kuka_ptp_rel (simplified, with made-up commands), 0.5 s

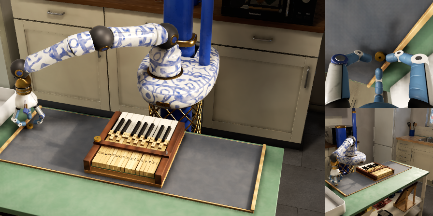R joints 29 70 -44 58 45 67 23, 469 -456 36, -1 0 -100, -1 -100 0, 36, tips 0 -26 132, 23 13 132, -22 13 132. Torso joints 518. Base. Camera 1909 507 1197, -80 -23 -55, -27 96 1

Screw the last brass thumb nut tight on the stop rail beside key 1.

PTP_REL {A1 0.45, A2 1.57, A3 0.63, A4 -0.95, A5 0.29, A6 -0.92, A7 0.27}
GRIP(35.7)
